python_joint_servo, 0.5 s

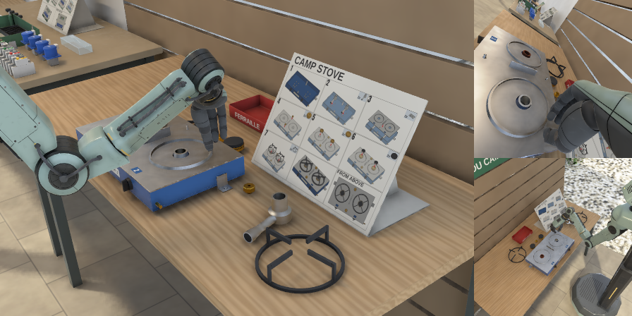R joints 20 20 102 38 -103 -61, 606 -50 932, 7 0 -100, 57 82 4, 17, tips 20 40 147, 27 74 149, 5 78 149, -16 79 145. Torso joints 662. Base. Camera -78 -1112 1558, 51 72 -47, 79 -61 -6
arm.servo_j([0.343, 0.347, 1.784, 0.665, -1.802, -1.058])
arm.gripper.move(0.017)
arm.move_thumb(0.020, 0.040, 0.147)
arm.move_index(0.027, 0.074, 0.149)
arm.move_middle(0.005, 0.078, 0.149)
arm.move_ring(-0.016, 0.079, 0.145)
torso.move(0.662)
base.move(0.000, 0.000, 0.000)

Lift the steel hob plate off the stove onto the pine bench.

arm.servo_j([0.148, 0.259, 1.930, 0.706, -1.812, -1.094])
arm.gripper.move(0.026)
arm.move_thumb(0.020, 0.034, 0.149)
arm.move_index(0.027, 0.079, 0.150)
arm.move_middle(0.005, 0.079, 0.150)
